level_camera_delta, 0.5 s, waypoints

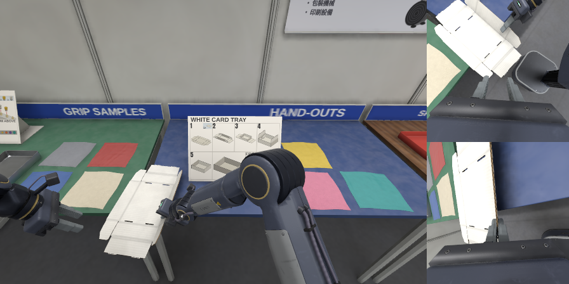R -183 682 429, -53 78 33, 80 59 -11, 2. L -398 536 321, 41 89 23, 51 -1 -86, 40. Base. Camera 1510, 0 61 80, 100 0 0

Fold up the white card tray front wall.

R493498500496500468498 L500500500 B500500500
